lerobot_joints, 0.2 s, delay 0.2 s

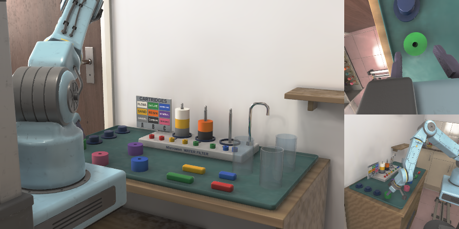R joints -25 57 32 104 96 -52 -40, 502 377 61, 50 0 -87, -1 -100 -1, 61. Torso joints 537. Base. Camera -558 -664 445, 84 50 -22, 51 -86 0
{"j1.pos": -25.4, "j2.pos": 57.4, "j3.pos": 32.0, "j4.pos": 103.9, "j5.pos": 96.5, "j6.pos": -51.8, "j7.pos": -39.8, "grip.pos": 85, "t1.pos": 537.3, "forward.pos": 0.0, "left.pos": 0.0, "turn_left.pos": 0.0}

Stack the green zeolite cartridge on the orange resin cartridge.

{"j1.pos": -25.3, "j2.pos": 57.8, "j3.pos": 31.8, "j4.pos": 103.5, "j5.pos": 95.9, "j6.pos": -51.6, "j7.pos": -39.8, "grip.pos": 85, "t1.pos": 537.2, "forward.pos": 0.1, "left.pos": 0.0, "turn_left.pos": 0.0}
